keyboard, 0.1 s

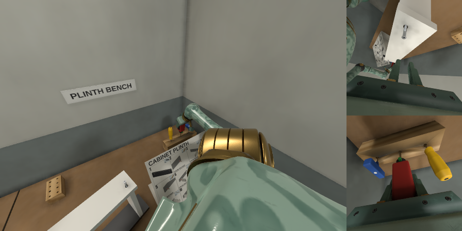R 52 518 658, -28 85 46, -85 1 -53, 42. L -361 363 13, 33 68 65, -89 -1 46, 22. Base. Head -63 34. Camera 700, 0 55 83, 100 0 0

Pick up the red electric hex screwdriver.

R> r11 x10
